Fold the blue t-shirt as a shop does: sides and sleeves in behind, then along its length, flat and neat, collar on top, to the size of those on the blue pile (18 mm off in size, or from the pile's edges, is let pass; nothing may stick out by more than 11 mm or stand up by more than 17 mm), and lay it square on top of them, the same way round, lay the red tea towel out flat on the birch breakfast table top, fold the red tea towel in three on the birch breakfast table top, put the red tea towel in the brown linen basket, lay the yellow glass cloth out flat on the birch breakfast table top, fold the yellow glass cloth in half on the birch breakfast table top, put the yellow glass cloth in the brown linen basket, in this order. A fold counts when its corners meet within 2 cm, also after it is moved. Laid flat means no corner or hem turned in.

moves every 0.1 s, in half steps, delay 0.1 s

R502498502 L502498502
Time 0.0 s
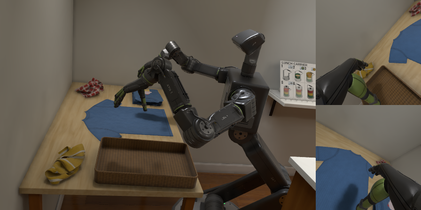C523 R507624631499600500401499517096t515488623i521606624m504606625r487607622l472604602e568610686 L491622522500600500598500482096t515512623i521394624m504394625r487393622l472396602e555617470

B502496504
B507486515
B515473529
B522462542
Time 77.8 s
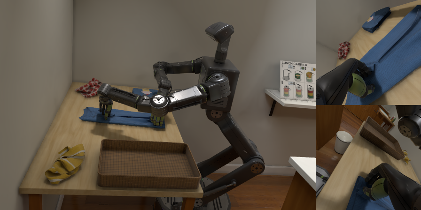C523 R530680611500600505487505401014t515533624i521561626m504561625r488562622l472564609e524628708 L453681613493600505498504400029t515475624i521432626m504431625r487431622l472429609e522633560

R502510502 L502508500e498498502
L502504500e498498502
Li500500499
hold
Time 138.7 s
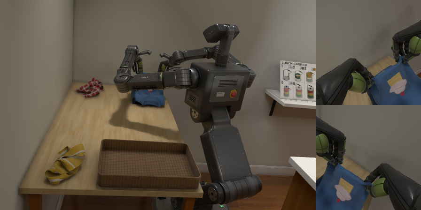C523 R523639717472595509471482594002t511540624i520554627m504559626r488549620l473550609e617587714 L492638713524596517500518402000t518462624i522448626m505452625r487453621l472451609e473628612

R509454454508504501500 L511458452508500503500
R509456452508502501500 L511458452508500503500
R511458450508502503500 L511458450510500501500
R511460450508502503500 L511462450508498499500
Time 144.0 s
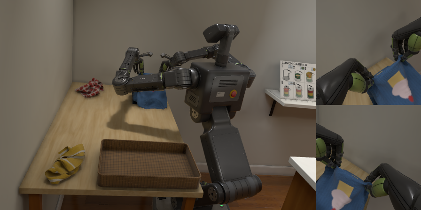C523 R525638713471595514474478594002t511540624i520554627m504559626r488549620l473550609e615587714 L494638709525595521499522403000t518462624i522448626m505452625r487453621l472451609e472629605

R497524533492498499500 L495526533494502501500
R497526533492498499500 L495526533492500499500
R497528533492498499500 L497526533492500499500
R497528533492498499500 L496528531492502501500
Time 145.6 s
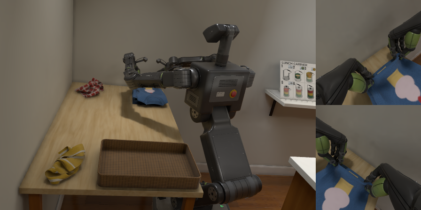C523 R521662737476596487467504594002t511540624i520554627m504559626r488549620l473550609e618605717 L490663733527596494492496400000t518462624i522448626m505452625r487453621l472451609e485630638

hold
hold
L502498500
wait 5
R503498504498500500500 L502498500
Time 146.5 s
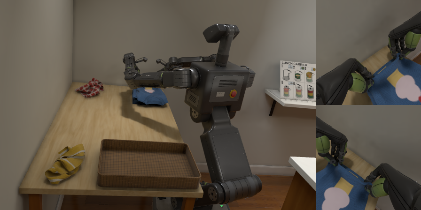C523 R521663737476596487467504594002t511540624i520554627m504559626r488549620l473550609e618605717 L489663733527596493492495400000t518462624i522448626m505452625r487453621l472451609e485630639

R501500508 L502500500498502500500
R499502510498498500500 L500504500
R498504514498498500500 L500504502496502501500
R498504516496500501500 L500506500496500499500
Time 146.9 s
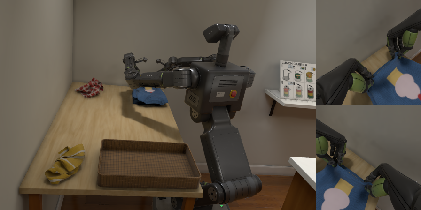C523 R520663739476596485466506594002t511540624i520554627m504559626r488549620l473550609e617606717 L489664733527596492491494401000t518462624i522448626m505452625r487453621l472451609e486630640

R498506514496500499500 L500504500496500499500
R498508512496498499500 L500506500
R499508510496498501500 L500504502496502501500
R501508510 L500506502496502501500
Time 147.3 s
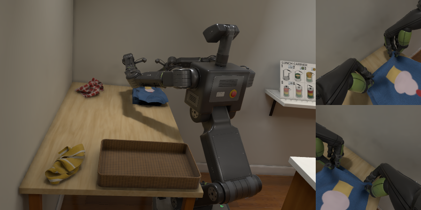C523 R519665742477596482465509593002t511540624i520554627m504559626r488549620l473550609e616608716 L488666734527596489491492401000t518462624i522448626m505452625r487453621l472451609e487629642

R501508510498500500500 L502502502
R501506506 L502502500498500500500
R503502504498500500500
hold
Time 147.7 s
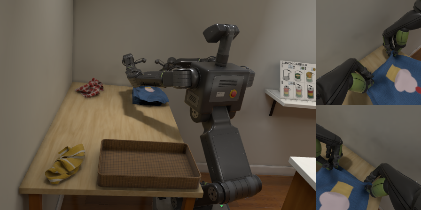C523 R519667744477595481465510593002t511540624i520554627m504559626r488549620l473550609e615610716 L488667734527595487490490401000t518462624i522448626m505452625r487453621l472451609e488628644

R504498499 L502498498
hold
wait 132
L500496502500502500500t500474488i497518492m499504497r500498501l500498500
L499496508t499489495i498504497m499494499r500492501l499492501
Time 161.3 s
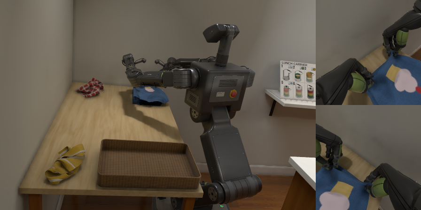C523 R518667744476595480465511593002t511540624i520554627m504559626r488549620l473550609e615610716 L488667734527595487490489401000t518462624i522448626m505452625r487453621l472451609e488628644

L498496516t497507500i499489500m499487501r500481502l499482501
L497498521t498514501i500489499m500484501r500481500l500481500
L497496519500500500500t498517502i500485499m500486501l501486499
L500496516t499511501i500490499m500490500
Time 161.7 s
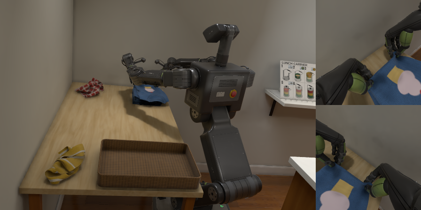C523 R519668744477595480465511593002t511540624i520554627m504559626r488549620l473550609e615610716 L487667738528595487489489401010t516465623i521441626m504441625r487437623l471436610e492626649

L501494510t500503500i500495500
L503496506
hold
hold
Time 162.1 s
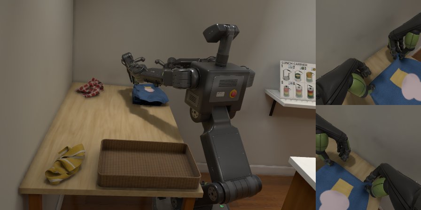C523 R519668744477595480465511593002t511540624i520554627m504559626r488549620l473550609e615610716 L487667740528595486489489401029t515475624i521431625m504432625r487432622l472429609e495623653

hold
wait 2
L502476498
L501454494
L503440477
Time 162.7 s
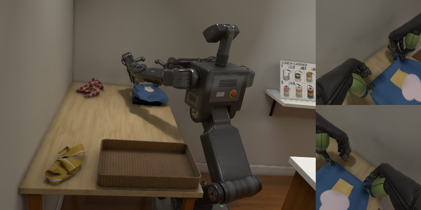C523 R519667744477595480465511593002t511540624i520554627m504559626r488549620l473550609e615610716 L486666741528595486489489401029t516475624i521432625m504431625r487432622l472429609e495622653

L507440454
L510456430e443518428
L514476415e443524413
L517492409e450526410
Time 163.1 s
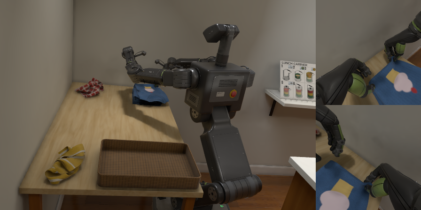C523 R519667744476595480465511593002t511540624i520554627m504559626r488549620l473550609e615610716 L487655735527595487489489401029t515475624i521432625m504431625r487432622l472429609e486623643

L519496408
L521498408
L523500410500498500500
L525502409505494505500
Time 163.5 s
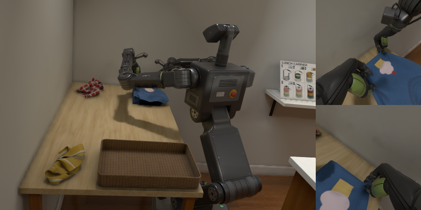C523 R519667744477595480465511593002t511540624i520554627m504559626r488549620l473550609e615610716 L490654715527595487490490401029t515475624i521432625m504431625r487432622l472429609e476628623

L527502411510492513500
L527504419513488516500
L526506431515486518500
L524508444515484520500
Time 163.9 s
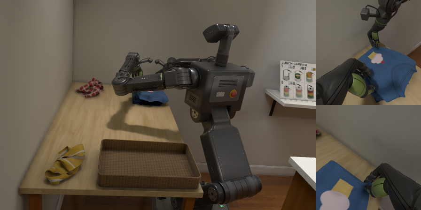C523 R519667744476595480465511593002t511540624i520554627m504559626r488549620l473550609e615610716 L494655696521597494495494400029t515475624i521432625m504431625r487432622l472429609e471629601

L522506454515484522500
L521506463515488518500
L518504471513490516500
L513504480510492513500
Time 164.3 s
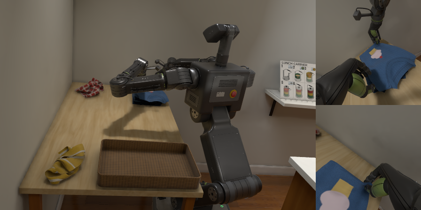C523 R519667744476595480465511593002t511540624i520554627m504559626r488549620l473550609e615610716 L498657684505600508508508401029t515475624i521432625m504431625r487432622l472429609e471625586

L508502487507494507500
L505500493
L504498497
hold
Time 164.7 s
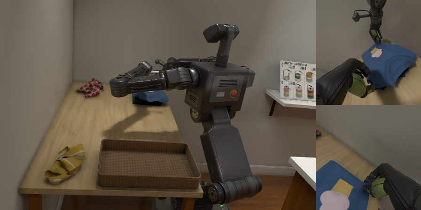C523 R519667744476595480465511593002t511540624i520554627m504559626r488549620l473550609e615610716 L500658682499599514512514402029t515475624i521432625m504431625r487432622l472429609e471623582

hold
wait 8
L506504501502498502500
L508512503504496501500
L513522504504496501500
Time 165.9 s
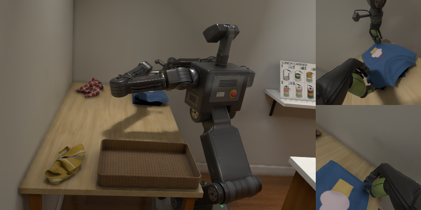C523 R519667744476595480465511593002t511540624i520554627m504559626r488549620l473550609e615610716 L500658682499599514512514402029t515475624i521432625m504431625r487432622l472429609e471624582

L513528506504496501500
L511532506
L507532503
L504530501500498500500
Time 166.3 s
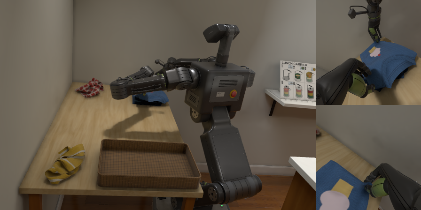C523 R519667744476595480465511593002t511540624i520554627m504559626r488549620l473550609e615610716 L502663683498599517514517403029t515475624i521432625m504431625r487432622l472429609e472627583

L504524501
L504516501
L502512500
hold
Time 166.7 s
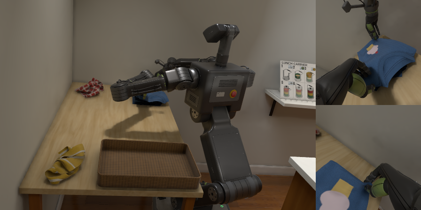C523 R519667744476595480465511593002t511540624i520554627m504559626r488549620l473550609e615610716 L502670684497599517515517403029t515475624i521432625m504431625r487432622l472429609e473630583

hold
hold
hold
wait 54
L502502500
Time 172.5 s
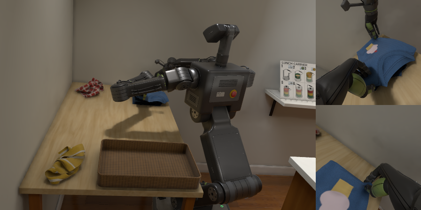C523 R519667744476595480465511593002t511540624i520554627m504559626r488549620l473550609e615610716 L502671684497599517515517403029t515475624i521432625m504431625r487432622l472429609e473630583

L502506502
L502506502
L502504502
hold
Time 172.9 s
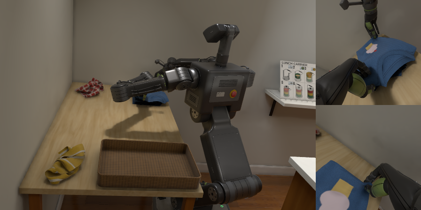C523 R519667744476595480465511593002t511540624i520554627m504559626r488549620l473550609e615610716 L502672684497599517515517403029t515475624i521432625m504431625r487432622l472429609e473631583

hold
hold
Lm500500501
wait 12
Lm500499500
hold
hold
hold
hold
hold
hold
hold
hold
hold
hold
Li501500500m499500500
hold
hold
hold
hold
Li499500500m501500500
Lt500499500i499501500m501501500r500502500l501501500
Lt500495500i499505500m501505500r500506500l501505500
L502500502
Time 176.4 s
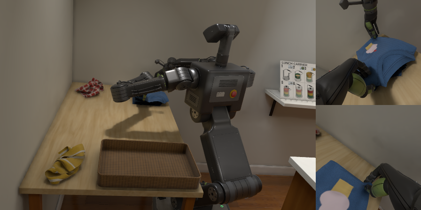C523 R519667744476595480465511593002t511540624i520554627m504559626r488549620l473550609e614610716 L502672684497599517515517403027t515474624i521432625m504432625r487433622l472430609e473631583

L503500504i500505500m500505500r500506500l500505500
Lt499496500i500505500m500505500r500506500l500505500
L503498504t499496500i500505500m500505500r500506500
L501500504i500505500m500505500r500506500l500505500
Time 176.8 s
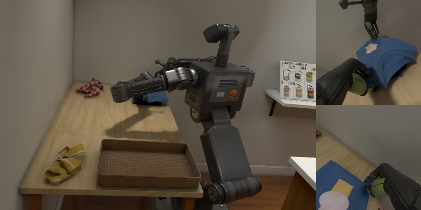C523 R519667744476595480465511593002t511540624i520554627m504559626r488549620l473550609e615610716 L502672685497599517515517403016t515469624i521439625m504438625r487440622l473437609e473632584

L501500504t500495500i500505500m500505500r500506500l500505500
Lt500495500i500505500m500505500r500506500l500505500
L502500502t500495500i500506500m500505500r500506500l500505500
L503502504t500494500i500506500m500506500r501506499l500505500
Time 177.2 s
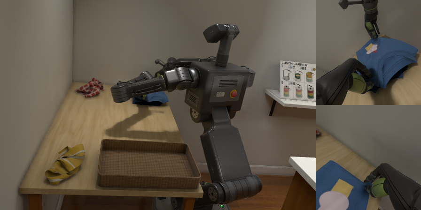C523 R519667744476595480465511593002t511540624i520554627m504559626r488549620l473550609e615610716 L502672686497598517515517403007t515465625i521444626m504443626r487447622l473442609e473632585

Lt500494499i500507499m500506499l500505500
L502502500t500493499i500507498m500506499l500505500
Lt500494499i500504499m500502499l500505500
Lt502483494i499509497m500504498r500501500
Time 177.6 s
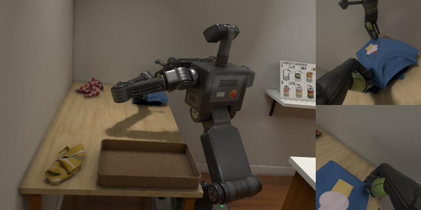C523 R519667744476595480465511593002t511540624i520554627m504559626r488549620l473550609e614610716 L502672686497598517515517403002t515464626i521448626m504446626r488452621l472448609e473633585

Lt503471488i498516494m501508496
Lt504465483i498520491m501510495
hold
hold
L502502498
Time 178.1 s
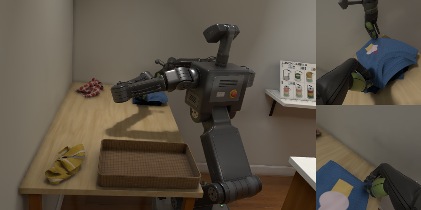C523 R519667744476595480465511593002t511540624i520554627m504559626r488549620l473550609e614610716 L502672686497598517515517403000t514462625i520448626m505447625r488453621l472451609e473633585

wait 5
L502496498
L502490498
L502480500
L502472500e494484503
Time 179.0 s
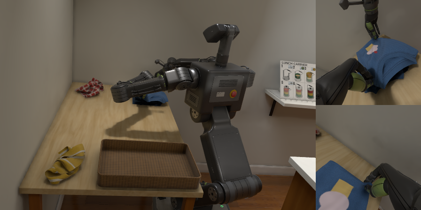C523 R519667744477595480465511593002t511540624i520554627m504559626r488549620l473550609e614610716 L502671686498599517515517403000t515462625i521448626m505447625r488453621l472451609e473632585

L502470500
L500472500
L494480503500504500500
L487486506500508500500
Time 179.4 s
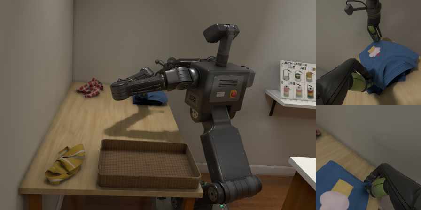C523 R519667744476595480465511593002t511540624i520554627m504559626r488549620l473550609e615610716 L502666686497599517515517403000t515462625i521448626m505447625r488453621l472451609e472630586

L483490507500510500500
L485494506502510500500
L485496506502510500500
L485498506500508502500
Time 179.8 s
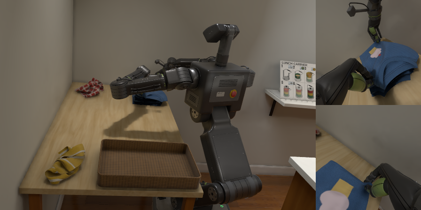C523 R519667744477595480465511593002t511540624i520554627m504559626r488549620l473550609e615610716 L498665688499598517508517402000t515462625i521448626m505447625r488453621l472451609e472627585

L485498506500508502500
L485500506500510500500
L484502504500508500500
L488504504500506500500
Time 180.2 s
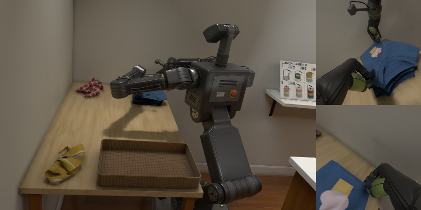C523 R519667744476595480465511593002t511540624i520554627m504559626r488549620l473550609e615610716 L494665690500598517501517402000t515461625i521448626m505446626r488453621l472451609e471626585

L492502503500506500500
L496500503
L500500500
hold
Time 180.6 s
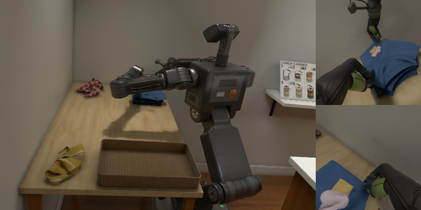C523 R519667744477595480465511593002t511540624i520554627m504559626r488549620l473550609e615610716 L492666690500598517498517402000t515461625i521448626m505446626r488453621l472451609e471626585

hold
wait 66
R501498504t507526488i499482492m500492496r500501500l499502500
R499498510t505510495i500495497m500499498r499509501l499508501
R500498516t504491500i501510500m500508499r499516501l499516501
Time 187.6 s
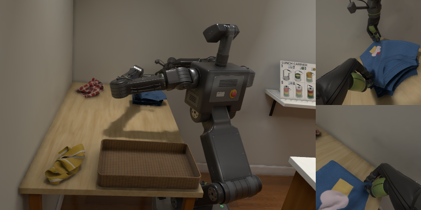C523 R518667744477595480465511593002t511540624i520554627m504559626r488549620l473550609e614610716 L492666690500598517498517402000t515461625i521448626m505446626r488453621l472451609e471626584

R499498520t504484501i501514500m500511500r499519501l500518500
R499498520t503482501i501516499m500511500l500512499
R500496516t501488501i500510499m500506501l501506499
R499496510t500496500i500504499m500501500r500503500l501505500
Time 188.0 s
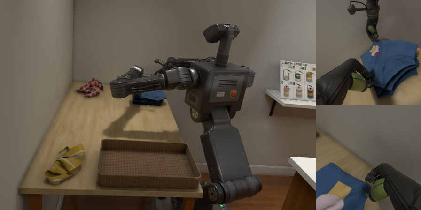C523 R518668749477595480465511593026t515527624i521567626m504569625r487568621l472568610e612611715 L492666690500598517498517402000t515461625i521448626m505446626r488453621l472451609e471626584

R499496506
R500496502t500501500i500499500
Rt500501500
hold
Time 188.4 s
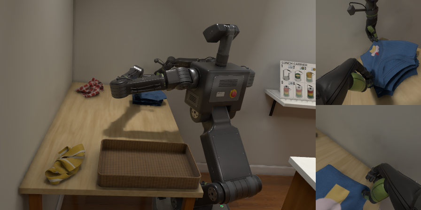C523 R517667750477595480465511593032t515523624i521570625m504570625r487571621l473573610e611611714 L492666690500598517498517402000t515461625i521448626m505446626r488453621l472451609e471626584

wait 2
R504476501
R508456503500498500500
R522450497504492501500 L502496500
R537460489506484501500
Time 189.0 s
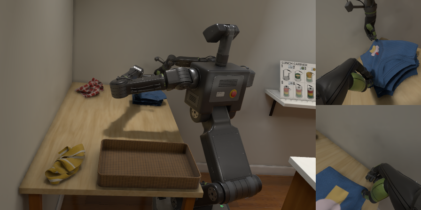C523 R518663751477595480465511593032t515524624i521570625m504570625r487571621l473573610e612609715 L492666690500598517498517402000t515461625i521448626m505446626r488453621l472451609e471626584

R542472484510476503500
R539486478512472502500
R537494476512472502500
R535494475513470504500
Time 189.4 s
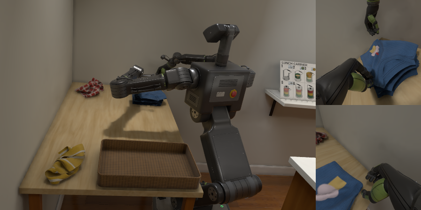C523 R525657748478596484451503587032t515524624i521570625m504570625r487571621l473573610e624605719 L492666690500598517498517402000t515461625i521448626m505446626r488453621l472451609e471626584

R535496475515470504500
R532496473515470504500
R532496473513472504500
R532498473513472504500
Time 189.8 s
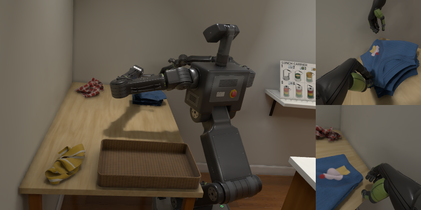C523 R532657743479597490433493574032t515524624i521570625m504570625r487571621l473573610e636605722 L492666690500598517498517402000t515461625i521448626m505446626r488453621l472451609e471626584

R530498471515472504500
R530498471515472506500
R528498470513472508500
R526498468513472508500
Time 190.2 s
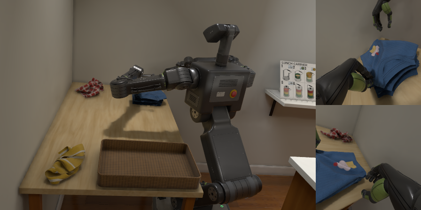C523 R538656737477597496420483557032t515524624i521570625m504570625r487571621l473573610e646606723 L492666690500598517498517402000t515461625i521448626m505446626r488453621l472451609e471626584

R524498470514472512500
R523500474512474514500
R521502477511476517500
R519504479509476519500
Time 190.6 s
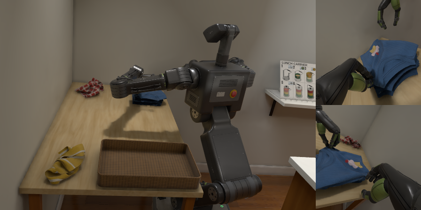C523 R542656732471596500412473540032t515524624i521570625m504570625r487571621l473573610e655608722 L492666690500598517498517402000t515461625i521448626m505446626r488453621l472451609e471626584

R517504481507474519500
R515506482507474521500
R515504482507476521500e516478498
R515508480505478521500
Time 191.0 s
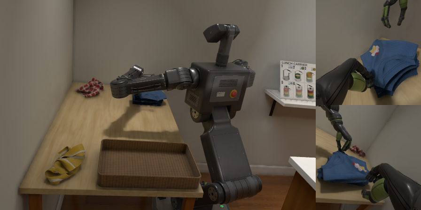C523 R545657727456590499412457518032t515524624i521570625m504570625r487571621l473573610e662610721 L492666690500598517498517402000t515461625i521448626m505446626r488453621l472451609e471626584

R515504482505478523500e492446499
R515508480505478523500e490466501 Le498500500
R516510473503476522500e498496500
R515510467503476522500e508526501
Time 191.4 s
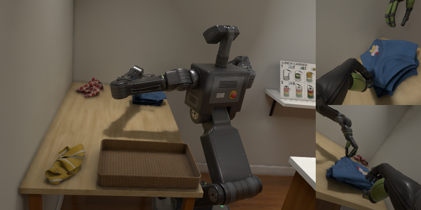C523 R548660723442582495418442502032t515524624i521570625m504570625r487571621l473573610e663602721 L492666690501599517498517401000t515461625i521448626m505446626r488453621l472451609e471627585

R517524453503478520500e516550498 Le502506500
R516522441503480520500e518552495
R509530436502488512500e513556494
R499524441e509554493
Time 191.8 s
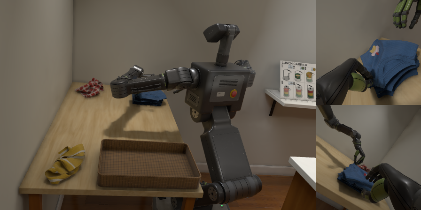C523 R551663713432572487429431487032t515524624i521570625m504570625r487571621l473573610e666610720 L492666690500599517498517401000t515461625i521448626m505446626r488453621l472451609e471627584

R495520454e507546493
R495516468e505538493
R498506484e503522495
R501500494e502508498
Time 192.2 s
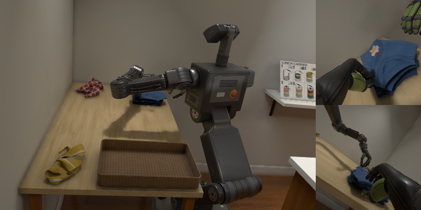C523 R550668704431571486431429486032t515524624i521570625m504570625r487571621l473573610e667621719 L492666690500598517498517402000t515461625i521448626m505446626r488453621l472451609e471627585

Re500500500
hold
R500500500
R496504499
